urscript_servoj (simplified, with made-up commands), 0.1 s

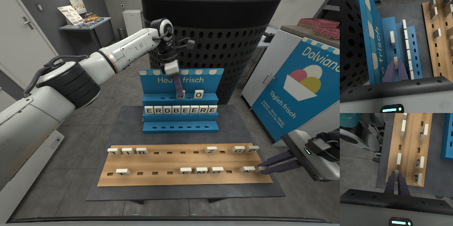R joints 59 101 -76 128 -78 66 -68, 276 -349 904, -1 31 -95, 100 2 0, 11. L joints 88 -1 -73 44 -91 88 -45, 589 -52 1014, 0 -31 -95, -100 -2 0, 11. Torso joints 386. Base. Head 0 48. Camera 149 0 1353, 67 0 -74, 0 -100 0
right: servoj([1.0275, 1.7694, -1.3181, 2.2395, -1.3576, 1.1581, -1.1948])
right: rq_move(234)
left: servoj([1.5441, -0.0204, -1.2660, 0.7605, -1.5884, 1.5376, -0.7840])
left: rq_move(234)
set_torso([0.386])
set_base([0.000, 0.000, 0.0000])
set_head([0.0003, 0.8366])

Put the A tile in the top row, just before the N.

right: rq_move(255)
left: servoj([1.5425, -0.0199, -1.2659, 0.7609, -1.5882, 1.5370, -0.7844])
left: rq_move(195)
set_head([-0.0012, 0.8366])
